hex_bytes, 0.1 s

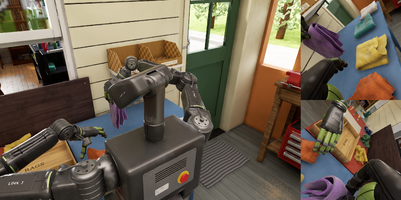R -202 496 938, -12 97 20, -85 0 -52, 4, tips 14 33 125, 20 52 126, 6 51 127, -13 47 122, -27 49 109. L -271 625 738, -1 99 17, -52 14 -84, 96, tips 15 28 113, 21 -119 116, 4 -120 117, -12 -120 113, -29 -116 93. Base. Camera 1536, -1 46 89, 100 2 0

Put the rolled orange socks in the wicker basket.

800800800800800800FFF80080080080080080080080080080080080080080080081F7E38487CC8168030008008008008007F17F4800800800800800800800800800800800800
